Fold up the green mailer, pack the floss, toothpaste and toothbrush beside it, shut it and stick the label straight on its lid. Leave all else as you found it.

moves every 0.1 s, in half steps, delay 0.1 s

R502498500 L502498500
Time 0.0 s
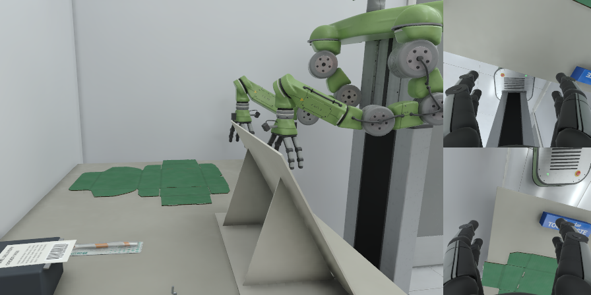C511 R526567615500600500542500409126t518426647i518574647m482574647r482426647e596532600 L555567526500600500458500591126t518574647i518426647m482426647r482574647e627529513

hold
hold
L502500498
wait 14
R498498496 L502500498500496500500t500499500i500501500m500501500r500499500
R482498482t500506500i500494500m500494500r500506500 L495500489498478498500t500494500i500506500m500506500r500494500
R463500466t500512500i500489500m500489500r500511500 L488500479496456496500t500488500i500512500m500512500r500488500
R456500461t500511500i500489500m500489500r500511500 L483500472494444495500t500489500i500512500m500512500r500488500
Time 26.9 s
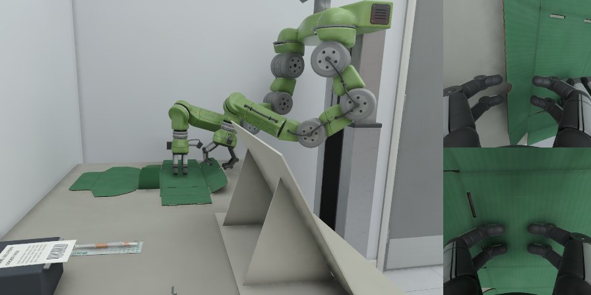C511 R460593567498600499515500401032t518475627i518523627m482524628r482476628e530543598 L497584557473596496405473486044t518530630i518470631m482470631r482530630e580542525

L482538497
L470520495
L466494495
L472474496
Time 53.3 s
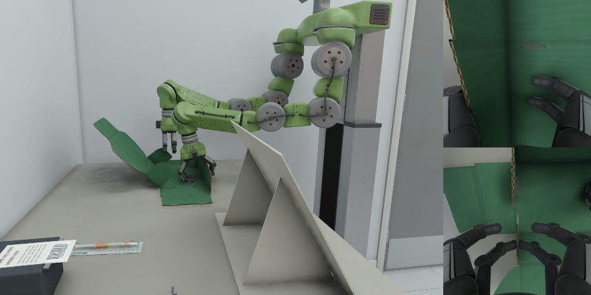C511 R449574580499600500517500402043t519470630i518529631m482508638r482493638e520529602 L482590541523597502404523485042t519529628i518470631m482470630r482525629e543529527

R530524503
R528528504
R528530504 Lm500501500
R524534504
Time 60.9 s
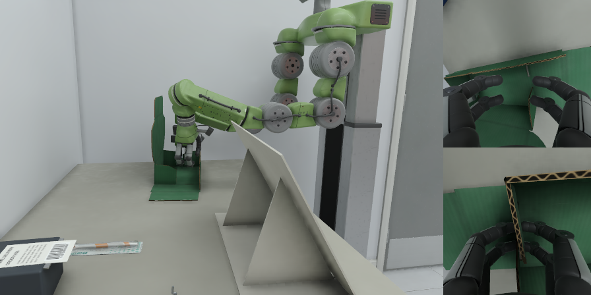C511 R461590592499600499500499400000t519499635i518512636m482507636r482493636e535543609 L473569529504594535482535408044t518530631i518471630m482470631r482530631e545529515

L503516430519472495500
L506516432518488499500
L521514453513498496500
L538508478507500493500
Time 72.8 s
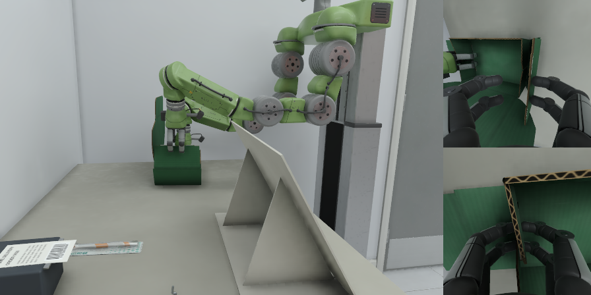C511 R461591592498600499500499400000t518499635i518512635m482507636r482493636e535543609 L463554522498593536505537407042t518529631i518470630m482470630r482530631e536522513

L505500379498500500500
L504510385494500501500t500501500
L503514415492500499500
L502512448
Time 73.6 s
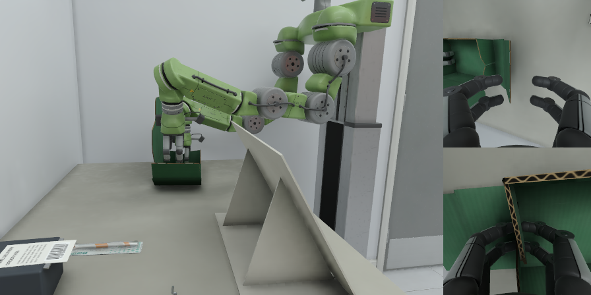C511 R461591592498600499500499400000t518499635i518512635m482507636r482493636e535544609 L465556493498594534506534406043t518530631i518470630m482470630r482530631e535515499

hold
Re508514501 L499524478e504500490
L500550458e501512480
Re506512501 L500568462500500500500e502530484
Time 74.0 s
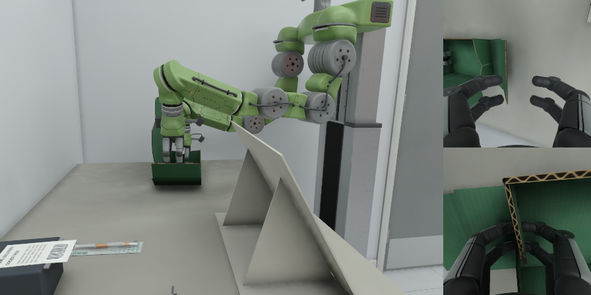C511 R461591592498600499500499400000t518499635i518512635m482507636r482493636e535544609 L465559490498594534506534406043t518530631i518470630m482470630r482530631e535515499

L498570484e505538495
L497562504500500500500
L497550518504500501500
L496528538510500502500
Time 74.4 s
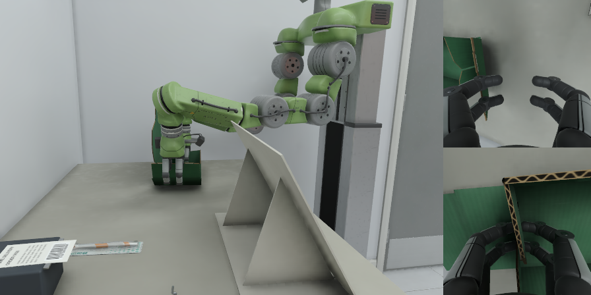C511 R461591592498600499500499400000t518499635i518512635m482507636r482493636e535544609 L465572487499594535505535406043t518530631i518470630m482470630r482530631e535521496

L495512560516500502500
L493502584524500502500
L493498600528500500500
L492498604528500500500
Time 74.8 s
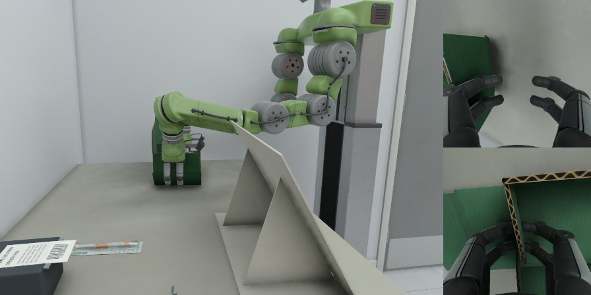C511 R461591592498600499500499400000t518499635i518512635m482507636r482493636e535544609 L464574500497588547505547412043t518530631i518470630m482470630r482530631e537526499

L493502600526500502500
L492504588522498501500
L494508578516498500500i500500501
L495506574510500502500
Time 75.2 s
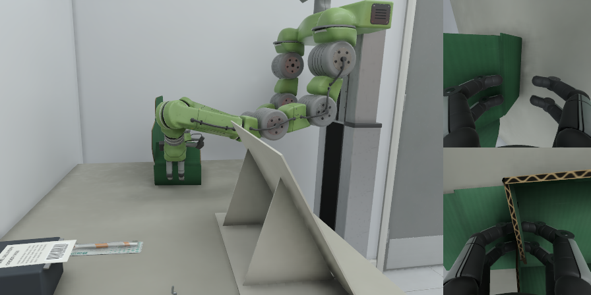C511 R461591592498600499500499400000t518499635i518512635m482507636r482493636e535544609 L463574522496578562505562422043t518530631i518471630m482471630r482530631e538535505

L495504572
L496510562486500498500i500497502
L499526548464500496500i500492505m500494504
L497536532446500496500i500490506m500494504
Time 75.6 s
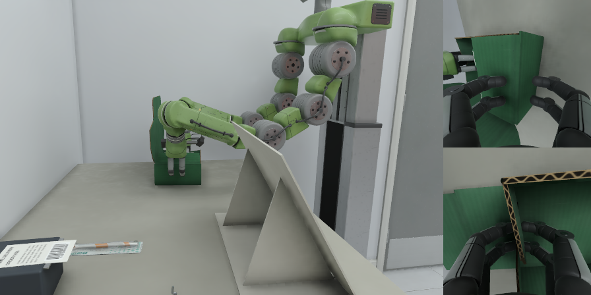C511 R461591592498600500500500400000t518499635i518512635m482507636r482493636e535544609 L463574531496581559505559419039t518530631i518475628m482473629r482530631e538542509

L498540516440500497500i500493504
L497540504438500496500i500496502
L498542498440500497500i500499501
L498536490454500497500i500502499
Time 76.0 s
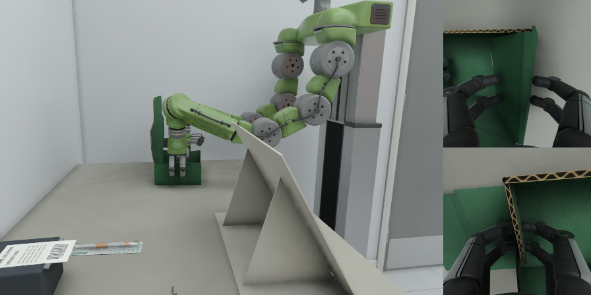C511 R461591592498600499500499400000t518499635i518512635m482507636r482494636e535544609 L463582534498597522505522403047t518530631i518466633m482467631r482530631e537542519

L499530482472500498500i500504498m500502500
L499522482m500503500
L500512490496500499500i500503499
L498504498498500500500i500503499m500503499
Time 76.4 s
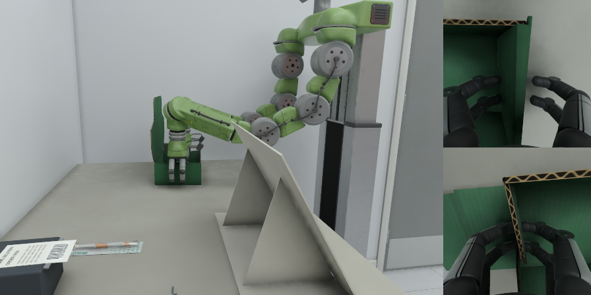C511 R461591592498600499500499400000t518499635i518512635m482507636r482494636e535544609 L463587530500600506506506400045t518530631i518469631m482468632r482530631e537542523

hold
Lt500499500i500501500m500499500
L498506502496500499500t500494500r500495500
L498512502490500500500i500499500
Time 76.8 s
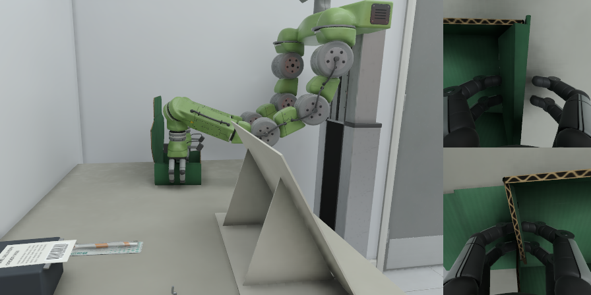C511 R461591592498600499500499400000t518499635i518512635m482507636r482494636e535544609 L463587530500600504506504400042t518528631i518470630m482468631r482529631e537542523

L498514502490500498500r500495500
L498510502494500499500t500498500r500495500
Lr500495500
Lr500495500
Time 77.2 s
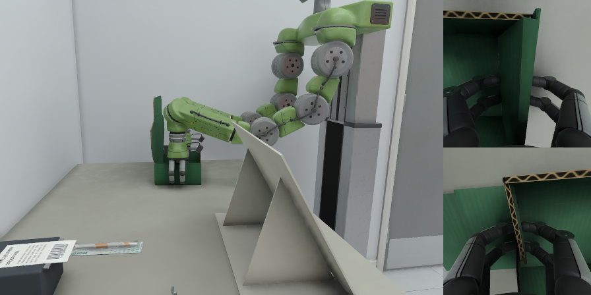C511 R461591592498600499500499400000t518499635i518512635m482507636r482494636e535544609 L463589530500600499506499400039t518524631i518468630m482468631r482523631e537542524

Lt500499500r500495500
L500504500r500495500
Lt500499500r500495500
L498504500t500499500r500495500
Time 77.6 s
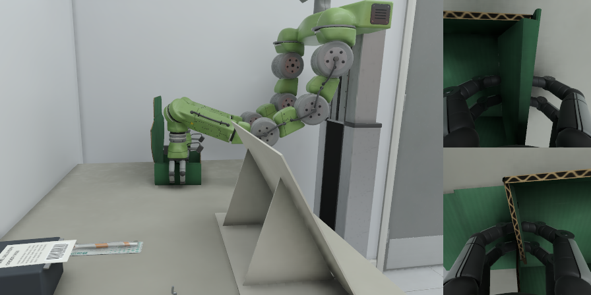C511 R461591592498600499500499400000t518499635i518512635m482507636r482494636e535544609 L463589530500600499506499400038t518523631i518468630m482468631r482517631e538542524

Lt500498500r500495500
Lr500498500
R508534503 L498504500t500498500r500501500
R506528503
R504522503500500498500
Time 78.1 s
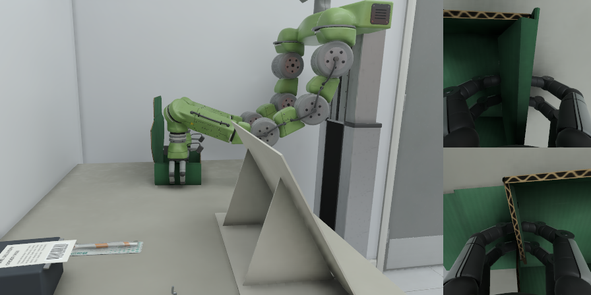C511 R461591592498600499500499400000t518499635i518512635m482507636r482494636e535544609 L463590530500600500506500400036t518520631i518468630m482467631r482515631e538542524

R502514502 L500502498t500498500
R500508500
R498502498502502500500 L500502498
R498500498 L500502498
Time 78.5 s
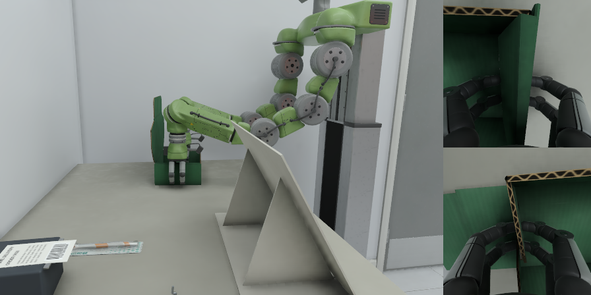C511 R461590592499600499500499400000t518499636i518513637m482508637r482494637e535544609 L463590530500600499506499400034t518519631i518468630m482467631r482515631e538542524

L502504498498500500500
R502502500500500500500i500492498 L504506499496500499500t500502500
L506508501492500501500t500500498i500507498m500507498r500493496
L506510501490500500500t500494496i500515495m500516495r500485492
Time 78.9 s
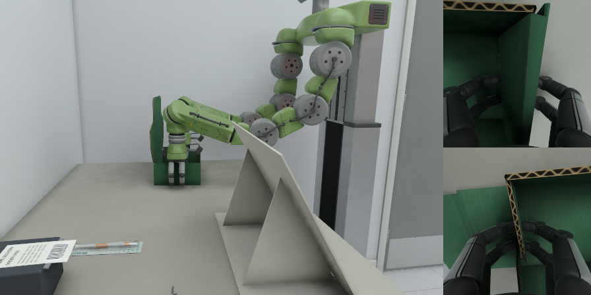C511 R460590591498600499500499400000t518499636i518513638m482508638r482494637e535544609 L462590529500600498506498400034t518519631i518468630m482467631r482516631e538543524

L504512501490500498500t500488493i500523491m500524490r500479487
L504512501492500499500i500519491m500520491r500480487
L504512503492500501500t500491496i500515494m500515493r500482490
L506512503490502500500t500494499i500510497m500510496r500484492
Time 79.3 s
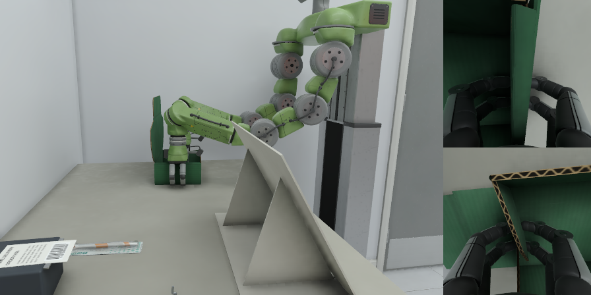C511 R460590592498600499500499400000t519499636i518513638m482508638r482493638e535544609 L463593529501600492506492401008t518509624i518485624m482485625r482506625e538543526

L508518503490502498500t500496500
R500504500 L508524501490502496500r500483490
L508528501490502496500r500483490
L510530502490502496500m500510495
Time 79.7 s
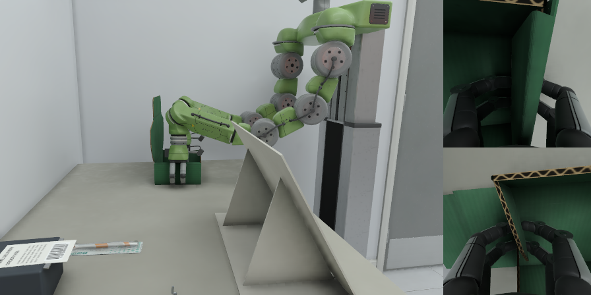C511 R461589592498600499500499400000t518499636i518513638m482508638r482493638e535543609 L463592529499599486506486401005t518507625i518486625m482486625r482506627e538543527

hold
hold
L510532500i500509496
hold
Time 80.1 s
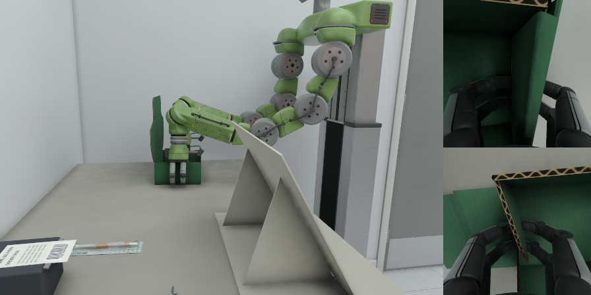C511 R461589592498600499500499400000t519499636i518513638m482508638r482493638e535544609 L463592529499599485506486401005t518507625i518486625m482486625r482506627e538543527

L510536500488500496500
L512538500484500496500t500496498
L512540500483502495500m500509496
L512544500485502494500
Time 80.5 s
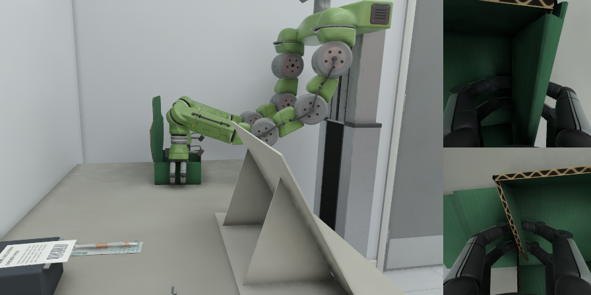C511 R461589592498600499500499400000t518499636i518513638m482508638r482493638e535544609 L463592529499599483507483402005t518508626i518487624m482486625r482507628e538543528

Lr500482488
hold
hold
L514548498483500493500
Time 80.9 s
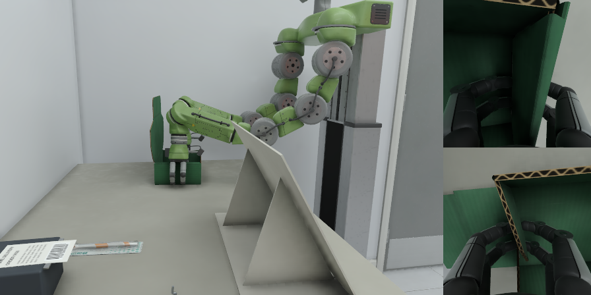C511 R461589592498600499500499400000t518499636i518513638m482508638r482493638e535544609 L463592529499598483506483402005t518508626i518487624m482486625r482507628e538543528

L514550498481500495500
L514552498481502493500
Lt500495497
hold
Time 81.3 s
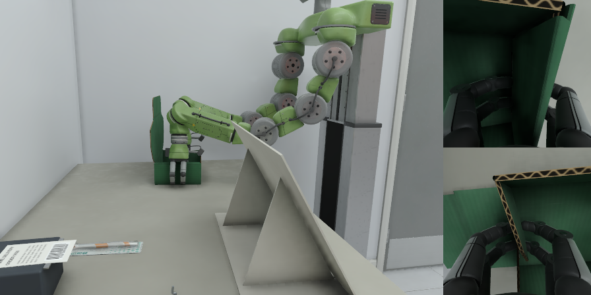C511 R461589592498600499500499400000t518499636i518513638m482508638r482493638e535544609 L463592529499598480506480402005t518508626i518487624m482487625r482507628e538543529

L514554498485500494500
hold
hold
L512546498489500492500t500496498i500506498m500506497r500485491
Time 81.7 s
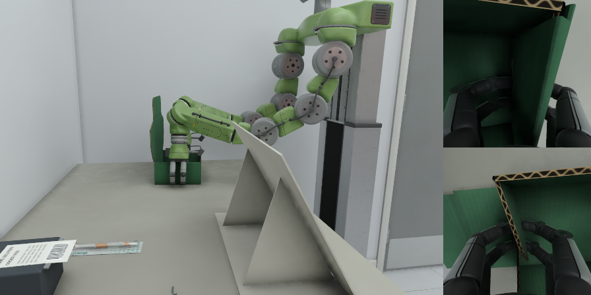C511 R461589592498600499500499400000t518499636i518513638m482508638r482493638e535544609 L463592529499598481507481402005t518508626i518487624m482487625r482507628e538543529

L510538500495502493500t500499499i500501499m500502499r500494497
L506530501499502496500t500501500i500499500m500499500r500500501
L504522503503502496500i500498500m500498501r500501501
L502512502505500497500t500501501m500497501
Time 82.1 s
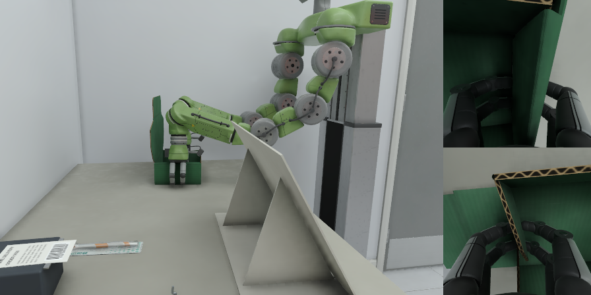C511 R461589592498600499500499400000t518499636i518513638m482508638r482493638e535544609 L463592529499599487506487401006t518509626i518487623m482487624r482509629e538543527

L499504504507500497500t500501500i500497501m500497501
L497494504510500500500
L497488504512502500500i500498501m500498501r500499499
L498482502519500497500m500499501
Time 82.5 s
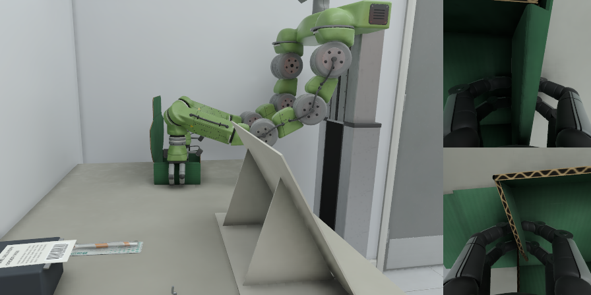C511 R460590592498600499500499400000t519499636i518513638m482508638r482493638e535544609 L462592530500600496505496400011t518511626i518484624m482484625r482510630e538543525

L502480502525498494500
L504482501532498489500r500497498
L508486499539498486500t500498500m500501500
L509486497543496484500i500501499r500496498
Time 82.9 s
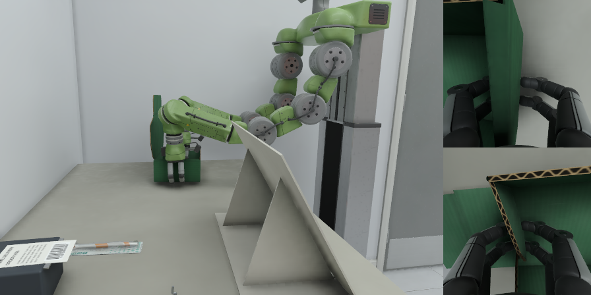C511 R460589592498600499500499400000t519499636i518513638m482508638r482493638e535544609 L462589531506599513507513401012t518511626i518483625m482483626r482510629e535541522

L510488498541496484500m500502499
L506490499526498490500t500499499r500495498
Lr500493496
Lt500497497i500502498m500503498r500491494
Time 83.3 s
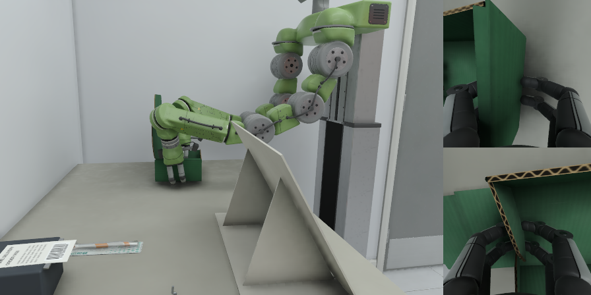C511 R460589592498600499500499400000t518499636i518513638m482508638r482493638e535543609 L464587531514593535510534406013t518512628i518483625m482483626r482513631e532538516

Li500503498r500490494
Lt501500501i500499504m500499503r500492496
L502498498t501495499i500506501m500506500r500486492
L503500496504498499500t501490496i500514496m500515495r500479486
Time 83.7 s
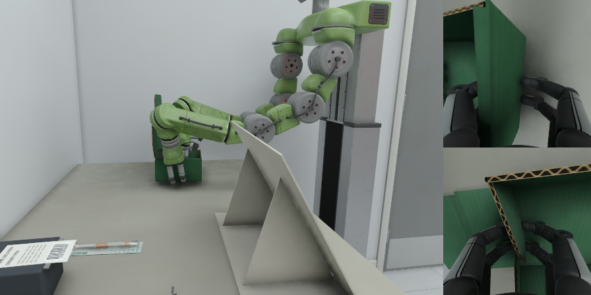C511 R460589592498600499500499400000t518499636i518513638m482508638r482493638e535543609 L464587531514593535510533406014t518512628i518482627m482483627r482513632e532538516

L503500496t500489494i500518490m500518490r500476483
L501498496i500514492m500514493r500478484
L501496496t499491495i500512493m500511494r500480486
L501496494t500492496i500510494m500510495r500481487
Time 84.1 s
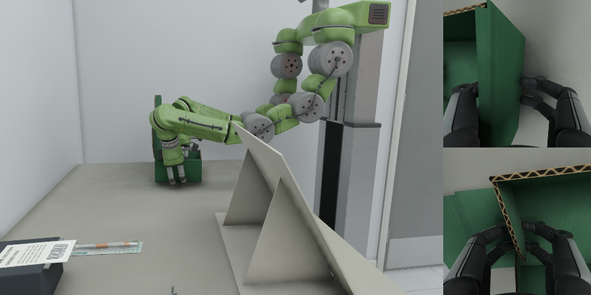C511 R460589592498600499500499400000t518499636i518513638m482508638r482493638e535543609 L464587530514593534511533406008t519510628i518486627m482486627r482512631e532538515

Lt500494497i500509495m500509496r500483489
L503496494i500508496m500507497r500484490
L503498496t500495498i500507496r500486491
L505504497t500496498i500506496m500506497r500487491
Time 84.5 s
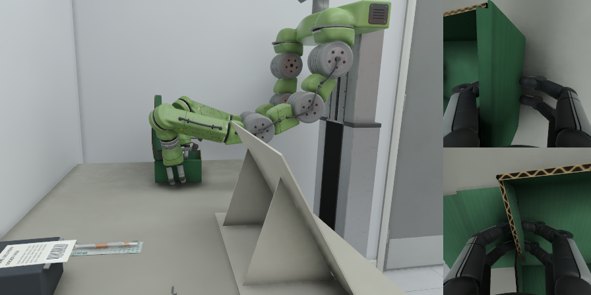C511 R460590592498600499500499400000t518499636i518513638m482508638r482493638e535544609 L464587529514593535511533406009t518510628i518486628m482486627r482512632e531538515

L506508499i500505496m500505497r500488492
L506512501t500497499m500504498
L506514501i500504497r500489493
L508514501t500498499
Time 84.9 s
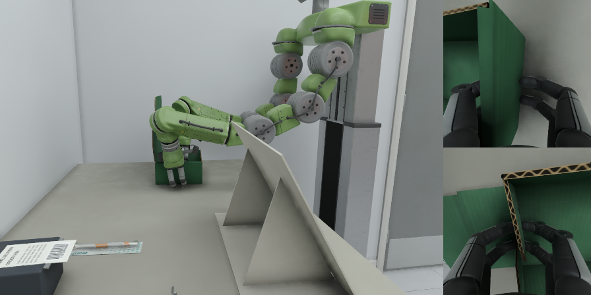C511 R460590592498600499500499400000t518499636i518513638m482508638r482493638e535544609 L464589529514592535511534407009t518510628i518485627m482486627r482512631e532539515

L510516502
L510522504t500498500i500505497
L512528504i500506497
L513532506503500496500t500498499i500505499r500490494
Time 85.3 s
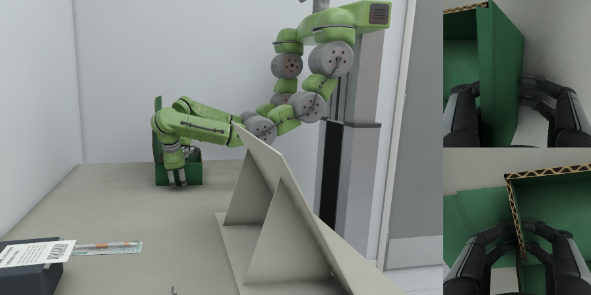C511 R461590592498600499500499400000t518499636i518513638m482508638r482493638e535544609 L464590529512593535511534406009t518509628i518485627m482485627r482510629e533539515

L515538506t500497499m500506498
L517542507i500506498m500507497r500490494
L517542509t500497499i500507497m500508497r500490495
hold
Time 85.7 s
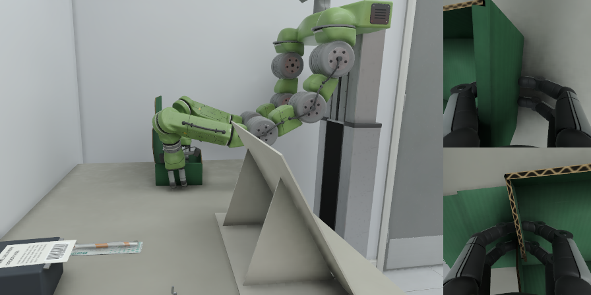C511 R461590592498600499500499400000t518499636i518513638m482508638r482493638e535544609 L464591528511594533511532406008t518508627i518484627m482484627r482508627e533540515

Lt500497499i500508497m500509497r500490496
L517540509m500509496r500489496
Lr500489495
L519544509
L519548509
L521552509
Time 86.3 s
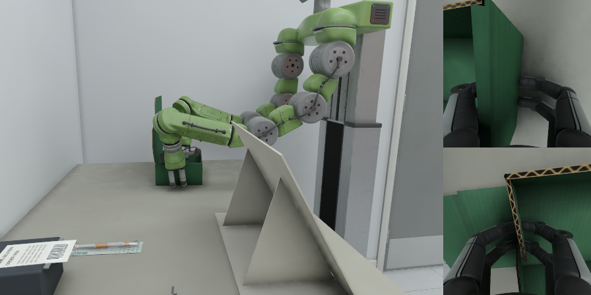C511 R461590592498600499500499400000t518499636i518513638m482508638r482493638e535544609 L464591528510594533511532406008t518508626i518484627m482484627r482508626e534540515

L521556511
L521556511t500497499i500509496m500510496
Lt500496499m500511495r500489495
Li500511495m500512495r500488495
